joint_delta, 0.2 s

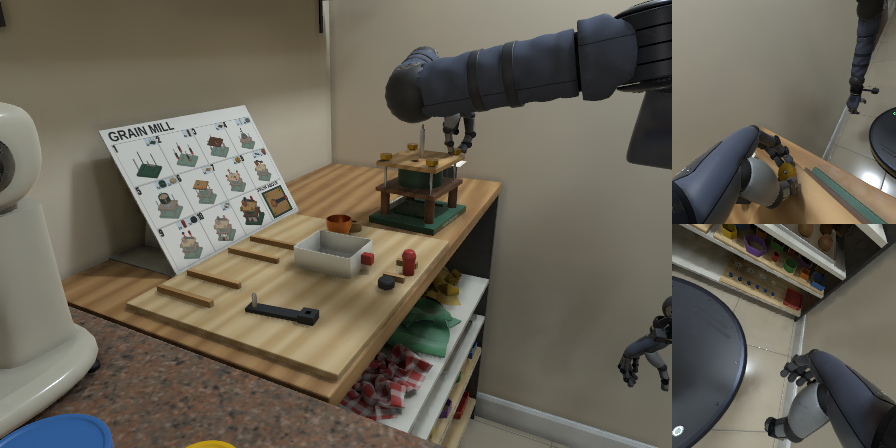R joints -24 12 -7 50 26 -10 -13, 96 -290 488, -37 0 -93, 93 0 -37, 60, tips 15 9 125, 21 84 126, 4 85 125, -12 85 122, -28 87 109. L joints 76 22 -75 81 102 -71 -47, 527 -13 1069, 0 0 -100, 18 98 0, 19, tips 16 -29 124, 24 -62 125, 7 -65 125, -10 -42 56, -22 -42 51. Torso joints 800. Camera -155 956 1308, 71 -61 -35, -65 -76 -1

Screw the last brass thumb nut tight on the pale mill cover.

R500500500499500500500499t500500500i500499500m500499500r500500500l500500500 L500497501495502499496503t500502500i500497500m500499500r500501501l500501501
